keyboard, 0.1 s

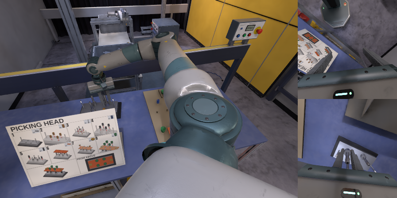R -254 609 576, 0 100 -1, -92 0 -39, 26. L -464 356 -15, 0 100 0, -46 0 -89, 128. Base. Head -62 45. Camera 722, 0 70 71, 100 0 0

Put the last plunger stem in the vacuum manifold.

R> a5 f8 w1 x26
